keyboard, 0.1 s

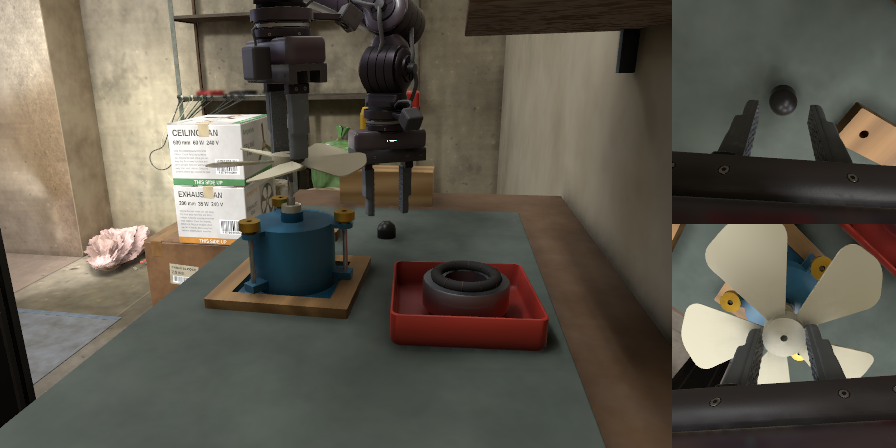R -58 92 636, 0 100 0, 54 0 -84, 38. L 75 218 821, 0 100 0, -98 0 -21, 44. Base. Camera 1131, -1 29 96, 100 3 0

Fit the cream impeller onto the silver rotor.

R> f2 x10
